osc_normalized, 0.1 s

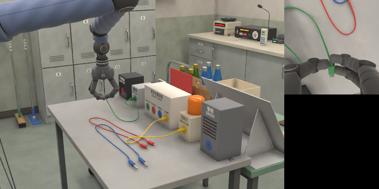R 664 -4 80, 4 10 -99, -92 39 0, 3, tips 0 -16 158, 15 4 159, -15 17 160. Camera 86 -1568 620, 43 85 -30, 89 -46 -2

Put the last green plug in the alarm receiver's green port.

[0.046, -0.081, -0.004, 0.004, 0.008, -0.176, 1.00, 0.000, 0.000, 0.000, 0.000, 0.000, 0.000, 0.000, 0.000, 0.000]
